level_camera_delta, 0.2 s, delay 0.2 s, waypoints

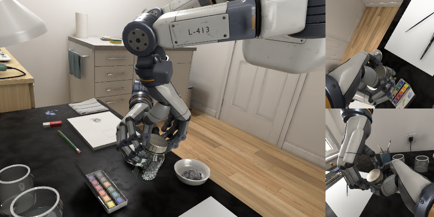R 3 268 425, 52 55 -65, -67 -21 -71, 49, tips 19 14 125, 21 75 125, 4 79 125, -12 76 121, -28 71 109. L 16 240 420, -28 96 3, -92 -26 -29, 39, tips 22 -19 125, 21 -72 125, 2 -74 125, -12 -66 122, -28 -69 109. Camera 401, 4 36 93, 99 -11 0

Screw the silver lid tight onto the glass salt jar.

R502500500500498500485t496543486i499478495m501486497r500496500l500501500 L501500501499503501486t486465489i499521494m503514496r500502499l500500500
